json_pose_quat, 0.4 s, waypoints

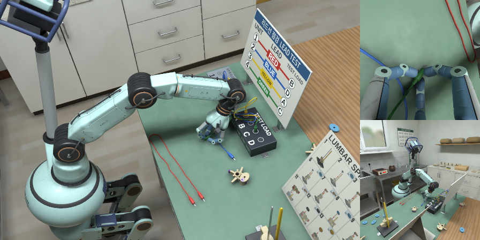R 500 -113 5, -51 -2 -86, -46 85 25, 14, tips 0 -14 132, 14 9 132, -12 8 132. Base. Camera 178 -1123 1322, 15 65 -74, 94 -32 -10
{"arm": {"position": [0.500, -0.113, 0.005], "rotation": [0.257, 0.262, -0.928, -0.062], "gripper": 0.014, "thumb": [0.000, -0.014, 0.132], "index": [0.014, 0.009, 0.132], "middle": [-0.012, 0.008, 0.132]}, "base": [0.000, 0.000, 0.000]}

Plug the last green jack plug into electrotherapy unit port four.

{"arm": {"position": [0.498, -0.112, 0.009], "rotation": [0.260, 0.262, -0.927, -0.064], "gripper": 0.000, "thumb": [0.000, -0.010, 0.130], "index": [0.006, 0.004, 0.129], "middle": [-0.006, 0.003, 0.128]}}
